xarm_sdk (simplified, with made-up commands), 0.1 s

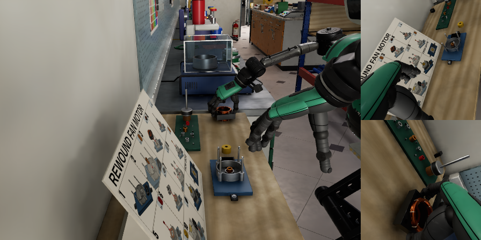R 434 -437 890, 5 -31 -95, 99 16 0, 75, tips 15 3 124, 24 93 126, 6 93 125, -10 40 66, -21 39 60. L 400 282 1094, 1 -1 -100, -71 71 -1, 96, tips 15 12 123, 21 -106 124, 4 -106 125, -13 -107 122, -28 -104 102. Base. Camera 573 762 1363, 3 -92 -39, -100 -2 -3
right.set_servo_cartesian([434.0, -436.8, 890.1, 179.9, 18.0, 99.1])
right.set_gripper_position(664)
right.move_thumb(14.9, 2.8, 124.2)
right.move_index(23.6, 92.9, 125.6)
right.move_middle(6.4, 92.7, 125.0)
right.move_ring(-9.7, 40.3, 66.3)
right.move_little(-21.5, 38.5, 60.1)
left.set_servo_cartesian([399.8, 282.1, 1094.3, -179.5, 0.1, -135.1])
left.set_gripper_position(850)
left.move_thumb(15.1, 12.0, 123.1)
left.move_index(21.1, -105.7, 124.2)
left.move_middle(4.0, -106.2, 125.3)
left.move_ring(-12.5, -106.9, 121.5)
left.move_little(-28.1, -104.4, 102.2)
base.move(0.0, 0.0, 0.0)

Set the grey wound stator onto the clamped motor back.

right.set_servo_cartesian([434.0, -436.6, 889.8, 179.9, 18.0, 99.1])
right.set_gripper_position(597)
right.move_thumb(14.9, 4.3, 124.1)
right.move_index(23.6, 88.1, 125.6)
right.move_middle(6.4, 86.9, 125.0)
right.move_ring(-9.7, 40.3, 66.4)
right.move_little(-21.3, 38.6, 60.1)
left.set_servo_cartesian([399.9, 282.1, 1094.2, -179.5, 0.1, -135.1])
base.move(0.1, -0.1, 0.0)
